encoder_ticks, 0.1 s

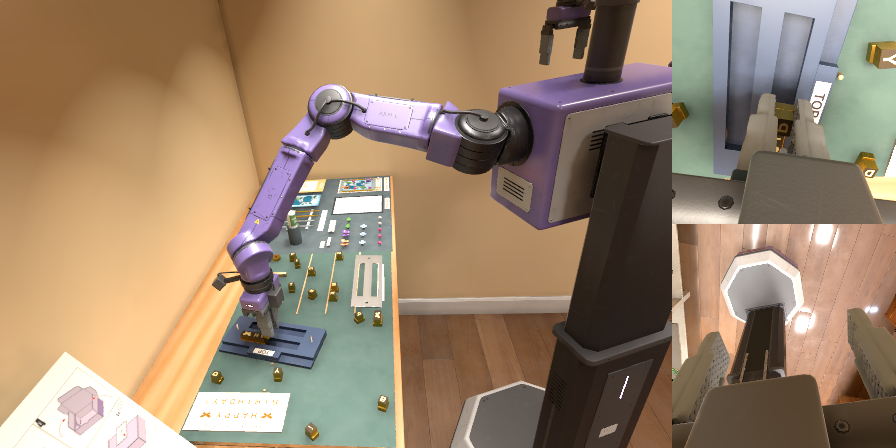R joints 152 50 65 110 -1 -127 101, 376 -196 498, 0 0 -100, 0 -100 0, 94. L joints 114 47 -63 88 81 -55 129, 128 708 77, 0 0 -100, -83 55 0, 15. Torso joints 827. Base. Camera -594 673 729, 85 -18 -50, -26 -96 -11
3782,2620,2788,3303,2034,605,3194,94,3347,2586,1336,3050,2967,1419,3519,15,827,0,0,2048

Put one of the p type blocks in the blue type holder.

3782,2619,2789,3302,2034,606,3194,94,3332,2602,1357,3034,2962,1431,3518,0,827,0,0,2048
